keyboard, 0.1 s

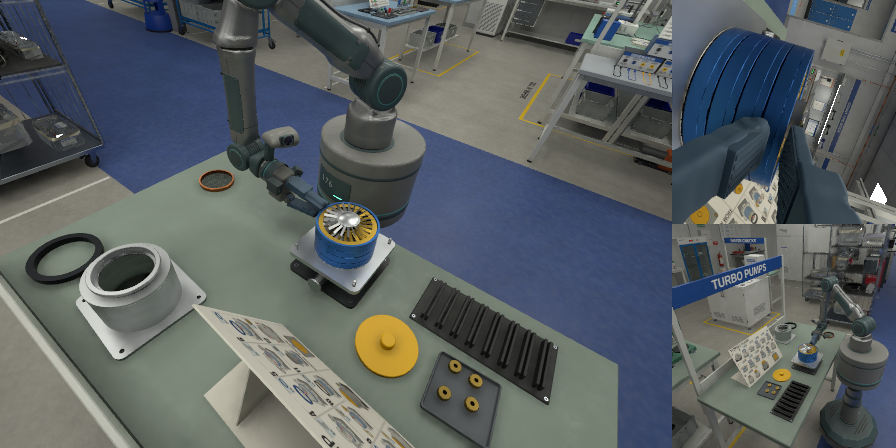R 9 489 571, 80 17 -57, 13 -99 -10, 13. Base. Camera 647, 7 69 72, 100 -10 0

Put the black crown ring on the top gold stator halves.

> a1 w1
